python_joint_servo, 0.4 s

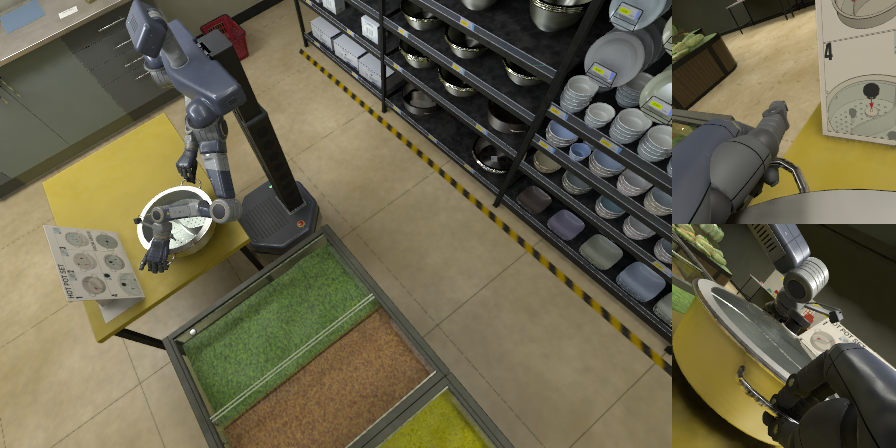R joints -63 -40 0 120 -64 -21 65, 269 27 882, 44 36 -82, 57 60 57, 0, tips 15 45 123, 24 49 124, 5 44 122, -10 40 59, -21 40 54. L joints 56 56 -104 88 2 -69 109, 574 296 849, 33 0 -94, -66 -72 -22, 0, tips 54 -100 78, 22 -58 90, 5 -57 89, -13 -54 86, -30 -52 77. Torso joints 616. Base. Camera 159 1300 2163, -18 -45 -88, -80 59 -13
right.servo_j([-1.099, -0.692, -0.006, 2.098, -1.121, -0.373, 1.141])
right.gripper.move(0.000)
right.move_thumb(0.015, 0.045, 0.123)
right.move_index(0.024, 0.049, 0.124)
right.move_middle(0.005, 0.044, 0.122)
right.move_ring(-0.010, 0.040, 0.059)
right.move_little(-0.021, 0.040, 0.054)
left.servo_j([0.972, 0.982, -1.822, 1.535, 0.033, -1.211, 1.895])
left.gripper.move(0.000)
left.move_thumb(0.054, -0.100, 0.078)
left.move_index(0.022, -0.058, 0.090)
left.move_middle(0.005, -0.057, 0.089)
left.move_ring(-0.013, -0.054, 0.086)
left.move_little(-0.030, -0.052, 0.077)
torso.move(0.616)
base.move(0.000, 0.000, 0.000)

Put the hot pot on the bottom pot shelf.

right.servo_j([-1.112, -0.696, -0.002, 2.121, -1.100, -0.387, 1.121])
right.move_thumb(0.021, 0.083, 0.098)
right.move_index(0.018, 0.030, 0.114)
right.move_middle(0.005, 0.032, 0.114)
right.move_ring(-0.011, 0.042, 0.057)
right.move_little(-0.021, 0.041, 0.051)
left.servo_j([0.968, 0.993, -1.824, 1.556, 0.026, -1.238, 1.897])
left.move_thumb(0.055, -0.100, 0.078)
left.move_index(0.023, -0.055, 0.088)
left.move_middle(0.005, -0.056, 0.086)
left.move_ring(-0.013, -0.052, 0.083)
left.move_little(-0.029, -0.051, 0.076)
torso.move(0.618)
